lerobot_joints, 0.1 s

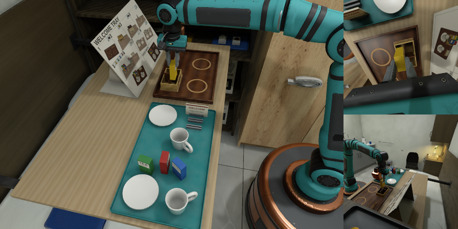R joints 11 13 84 0 83 76, 778 -139 141, 0 0 -100, 100 6 0, 23. Camera 544 644 727, 20 -64 -74, -96 -27 -4
{"j1.pos": 11.0, "j2.pos": 13.0, "j3.pos": 83.9, "j4.pos": -0.1, "j5.pos": 83.1, "j6.pos": 75.5, "grip.pos": 21}

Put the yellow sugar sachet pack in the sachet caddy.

{"j1.pos": 10.9, "j2.pos": 13.3, "j3.pos": 86.1, "j4.pos": -0.1, "j5.pos": 80.9, "j6.pos": 75.6, "grip.pos": 19}
